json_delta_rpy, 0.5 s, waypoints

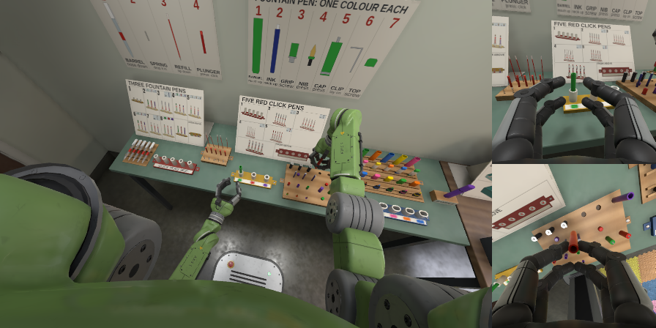R 578 -205 147, 0 -1 -100, -38 -92 1, 8, tips 18 -12 146, 18 12 147, -18 7 144, -18 -7 144. L 431 149 77, 99 -16 -2, -16 -99 0, 26, tips 18 21 147, 18 -21 147, -18 -21 147, -18 21 147. Base. Camera 99 15 832, 51 11 -85, 22 -98 0

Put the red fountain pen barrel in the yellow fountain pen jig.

{"right": {"position": {"x": -45.9, "y": 178.4, "z": 5.5}, "rotation": {"roll": 0.4, "pitch": 0.4, "yaw": 0.0}, "grip": 0.00, "thumb": {"thumb_x": 0.0, "thumb_y": 6.7, "thumb_z": -2.8}, "index": {"index_x": 0.0, "index_y": -9.9, "index_z": -4.0}, "middle": {"middle_x": 0.0, "middle_y": -1.4, "middle_z": -0.4}, "ring": {"ring_x": 0.0, "ring_y": 1.4, "ring_z": -0.4}}, "left": {"position": {"x": 0.1, "y": 0.2, "z": -0.2}, "grip": 0.21, "thumb": {"thumb_x": 0.0, "thumb_y": 0.7, "thumb_z": -0.4}, "index": {"index_x": 0.0, "index_y": -0.1, "index_z": 0.3}, "middle": {"middle_x": 0.0, "middle_y": -0.3, "middle_z": 0.3}, "ring": {"ring_x": 0.0, "ring_y": 0.4, "ring_z": 0.1}}, "base": {"forward": 0.0, "left": 0.1, "turn_left": 0.0}}
